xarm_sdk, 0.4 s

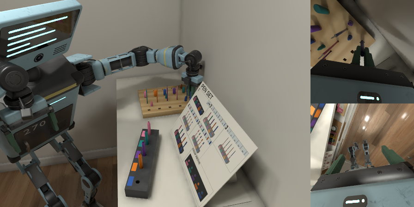R 347 -115 1065, 0 0 -100, 0 -100 0, 110. L 473 634 898, 0 0 -100, 98 -21 0, 11. Base. Camera 952 -259 1489, -54 65 -54, 79 62 -4
right.set_servo_cartesian([347.2, -114.6, 1065.2, 180.0, 0.0, 0.0])
right.set_gripper_position(850)
left.set_servo_cartesian([473.2, 633.6, 898.2, 179.9, -0.1, 78.2])
left.set_gripper_position(87)
base.move(0.0, 0.0, 0.0)

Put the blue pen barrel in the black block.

right.set_servo_cartesian([347.1, -114.7, 1065.3, 180.0, 0.0, 0.0])
left.set_servo_cartesian([474.4, 627.7, 940.6, 179.9, -0.1, 78.1])
left.set_gripper_position(2)
